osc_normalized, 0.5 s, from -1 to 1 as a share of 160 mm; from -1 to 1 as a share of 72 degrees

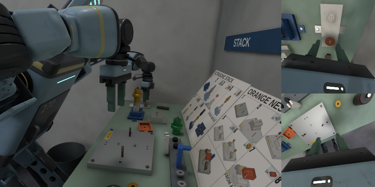R 414 -214 217, 1 -1 -100, -31 -95 0, 50. L 506 409 56, -1 0 -100, 27 96 0, 52. Base. Camera 500 -738 393, -3 97 -25, 100 4 5

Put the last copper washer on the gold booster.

[0.000, 0.000, 0.000, 0.000, 0.000, 0.000, 0.09, -0.003, 0.042, -0.102, -0.009, 0.000, 0.000, 0.06, 0.000, 0.000, 0.000]
